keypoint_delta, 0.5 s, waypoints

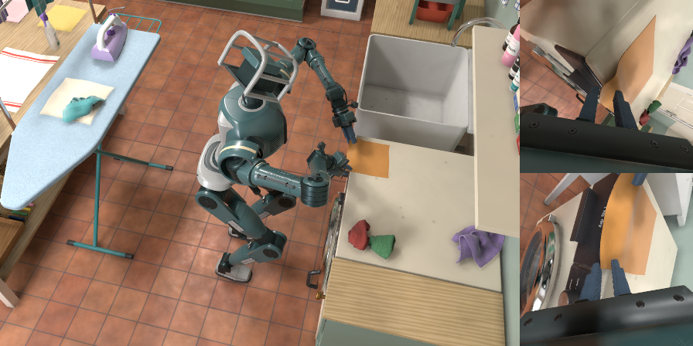R 356 1599 1261, 66 68 31, 62 -73 29, 17. L 392 1596 1415, 37 68 -63, 34 -73 -59, 24. Base. Camera 2458, 0 79 61, 100 0 0

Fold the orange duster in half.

R498501496512487507490512497 L497501507493518513509483485 B500500500
